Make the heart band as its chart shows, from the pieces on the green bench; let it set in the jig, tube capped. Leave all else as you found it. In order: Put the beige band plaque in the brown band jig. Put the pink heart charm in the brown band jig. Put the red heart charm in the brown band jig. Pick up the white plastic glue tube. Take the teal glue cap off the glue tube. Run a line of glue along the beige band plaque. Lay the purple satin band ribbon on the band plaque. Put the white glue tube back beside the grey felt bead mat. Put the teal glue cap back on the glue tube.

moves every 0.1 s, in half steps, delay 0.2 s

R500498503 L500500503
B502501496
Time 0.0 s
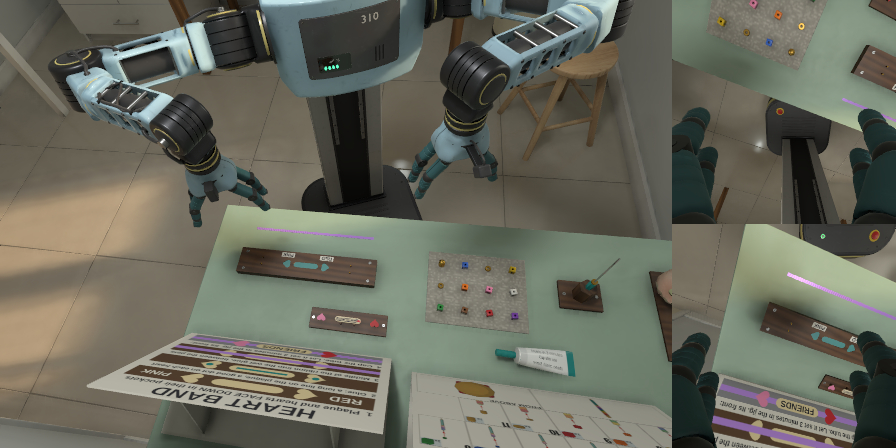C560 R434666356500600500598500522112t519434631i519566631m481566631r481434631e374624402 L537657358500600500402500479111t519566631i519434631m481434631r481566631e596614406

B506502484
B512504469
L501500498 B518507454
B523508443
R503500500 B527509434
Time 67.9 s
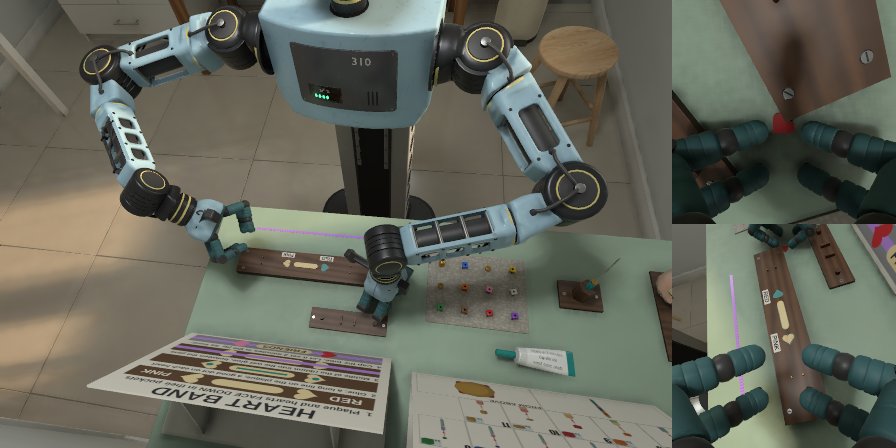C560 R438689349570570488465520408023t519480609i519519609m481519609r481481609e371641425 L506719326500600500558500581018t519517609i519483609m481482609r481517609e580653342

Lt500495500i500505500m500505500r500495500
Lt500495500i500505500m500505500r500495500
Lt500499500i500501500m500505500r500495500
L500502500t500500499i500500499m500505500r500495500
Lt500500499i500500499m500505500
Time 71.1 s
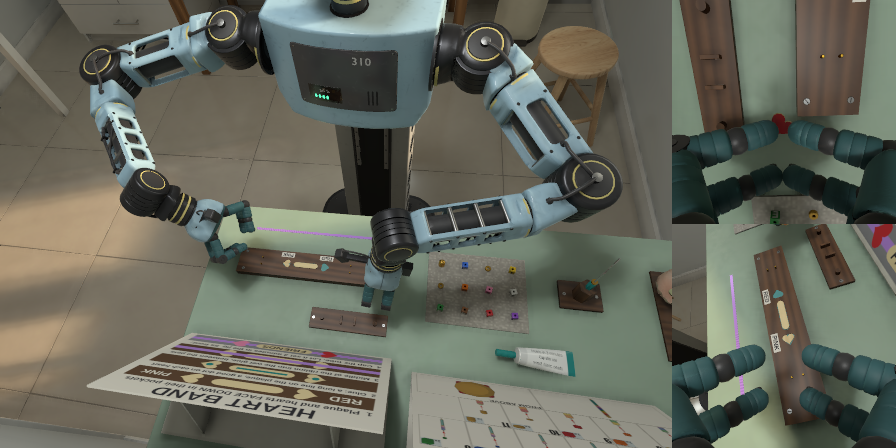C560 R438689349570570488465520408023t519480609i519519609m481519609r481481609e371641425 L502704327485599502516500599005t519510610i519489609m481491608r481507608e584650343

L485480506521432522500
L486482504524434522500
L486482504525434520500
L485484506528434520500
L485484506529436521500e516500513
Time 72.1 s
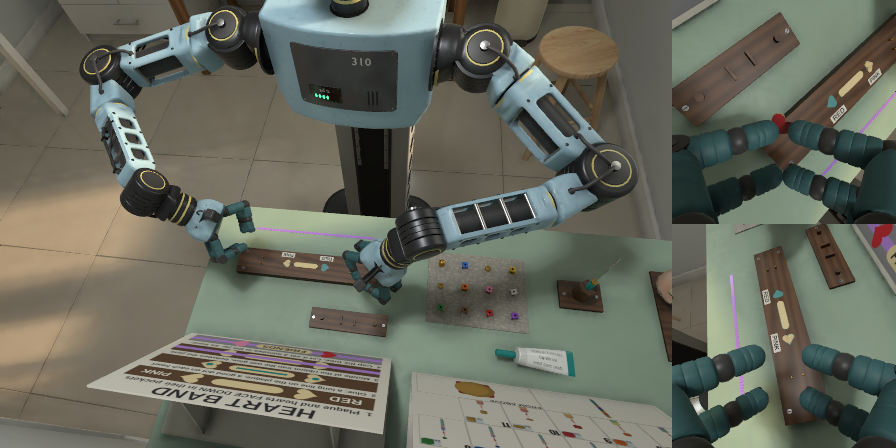C560 R438689349570570488465520408023t519480609i519519609m481519609r481481609e371641425 L494697329454588508436461567005t519510610i519489609m481491608r481507608e592651349

L485488506542442518500
L483488505543444517500
L485490506545444518500
L486490504547446518500
L486490504549446516500
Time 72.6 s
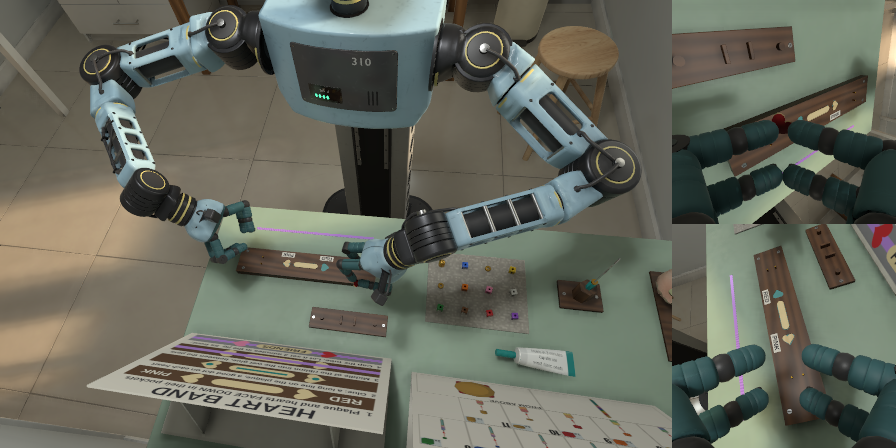C560 R438689349570570488465520408023t519480609i519519609m481519609r481481609e371641425 L491694330441580510423440522005t519510610i519489609m481491608r481507608e595653352

L483490505550450517500
L483492505552450516500
L483492505554452515500
R502500501498498499500i500499500m500499500r500501500 L486492504554454515500
R506500499491492492500i500499499m500499499r500501499 L486492504557456515500
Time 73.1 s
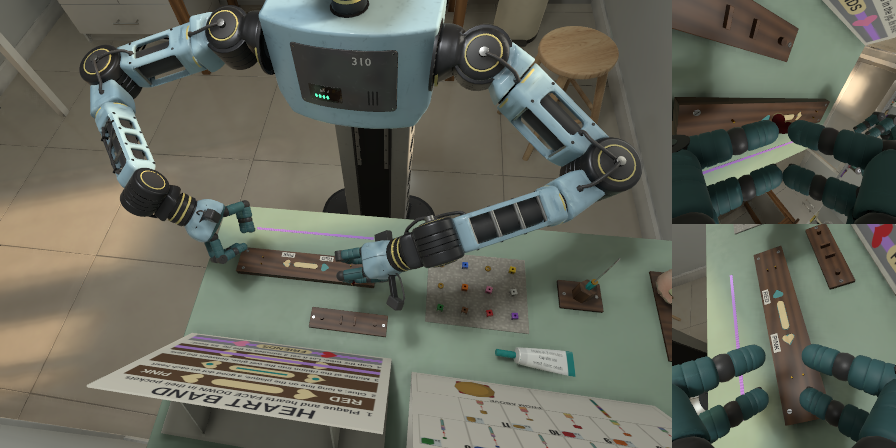C560 R438689348570570488465520408023t519480609i519519609m481519609r481481609e371641425 L487692330428569512431433472005t519510610i519489609m481491608r481507608e597655354

R512502497483488483500 L486494504557458515500
R521506493478484477500t500501500 L485494506560460515500
R526508490474482474500 L485494506560462515500
R531508487471482472500 L485494506563464514500
R534508486471484472500m500499500 L485494506563464514500
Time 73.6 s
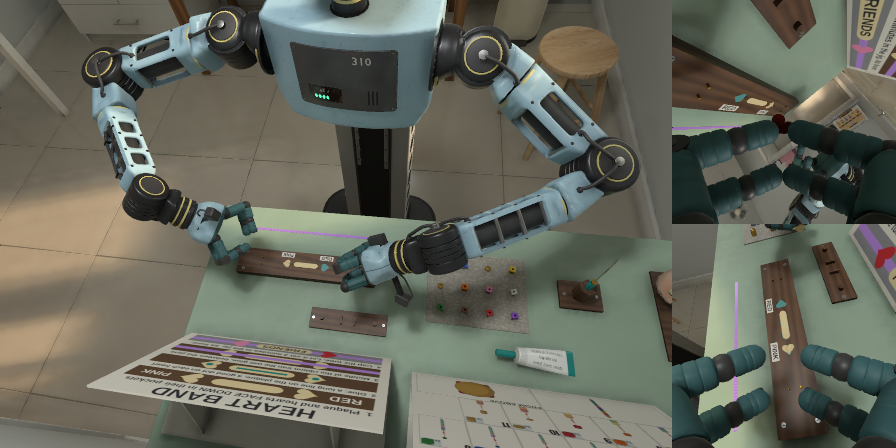C560 R440690348577563487473514405022t519481609i519518608m481518609r481482608e371642425 L484691331418556514452447429005t519510610i519489609m481491608r481507608e598657357

R540508486468486472500i500499500r500501500e509526479 L486494504566466514500
R538508487470488473500 L488494506561470513500
R530506491479492481500 L492496504547480509500
R517504495488496490500t500501500
Ri500500501m500500501r500500501
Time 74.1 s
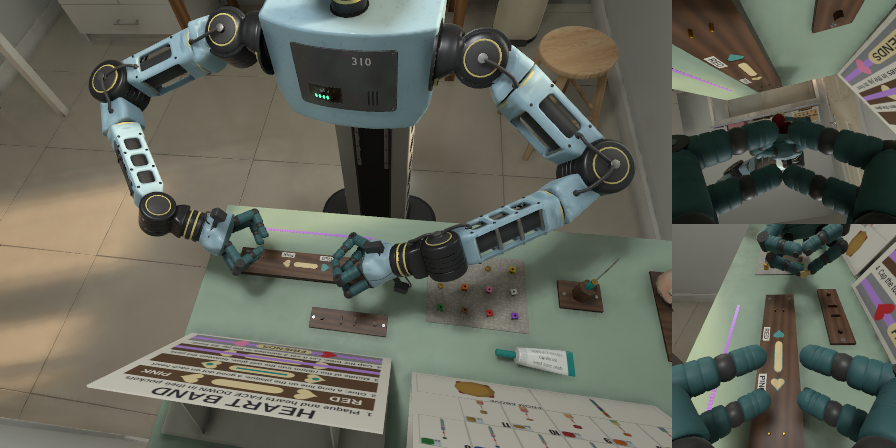C560 R448691344588544486485498401020t519481609i519518608m481517608r481482608e372647422 L481689332410541515476481405005t519510610i519489609m481491608r481507608e598660359

L500500503502498501500
hold
hold
hold
R515502497491496492500 L496496502520492503500
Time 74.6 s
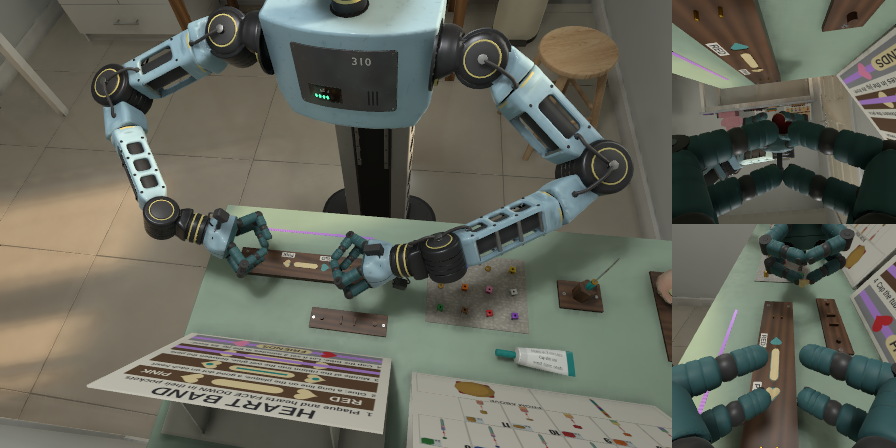C560 R449691344590541485486495401019t519482609i519518609m481517609r481482609e373649421 L480689332409539515479488403005t519510610i519489609m481491608r481507608e598661359

R530506491481492482500 L492496504542486508500
R544508487473490476500 L488496503560480512500
R551510484468492472500 L488496503567480513500
R555510483466492472500 L488496506570480512500
R558510482466494472500e538572482 L488496506570482512500
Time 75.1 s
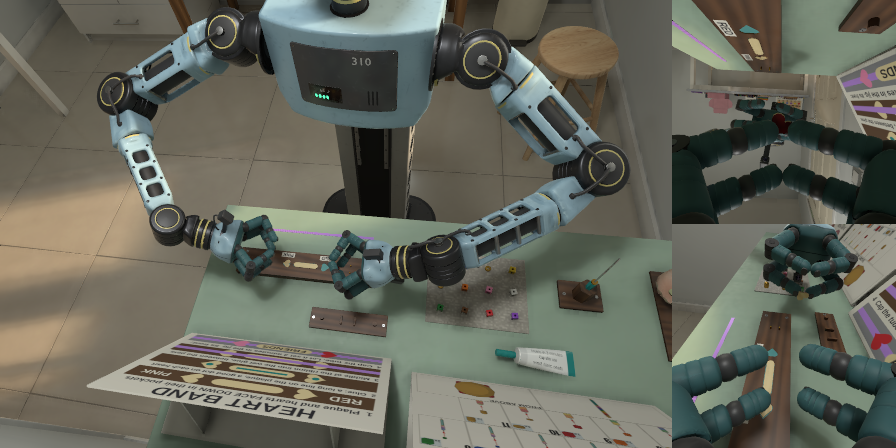C560 R454692342594532485489486402019t519482609i519518609m481517609r481482609e374653419 L479689332406532516487509401005t519510610i519489609m481491608r481507608e597662360

R559508484467496474500e545578485 L488496506571484514500
R559508484469498475500e552580490 L489498504571486514500
R555506485472498477500e552574493 L490498502572490512500
R548506488477500481500e551566494 L492498504572492512500
R540504491483500486500e542552495 L492500504572494512500
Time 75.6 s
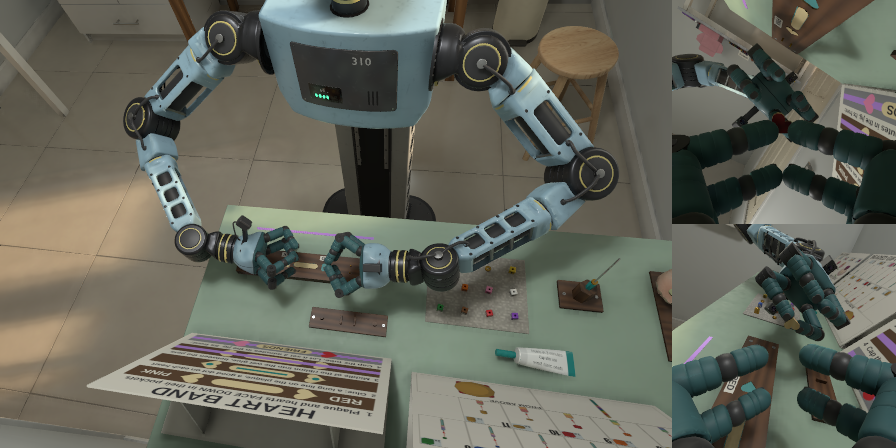C560 R465693338598510484489466407019t519482609i519518609m481517609r481482609e382666416 L476688333403516516495555416005t519510610i519489609m481491608r481507608e596667362

R536502493488502490500e532536495 L495500503568496511500
R529502495 L497500503549498509500
R525500497
R516500500498500499500 L499498502510498503500
hold
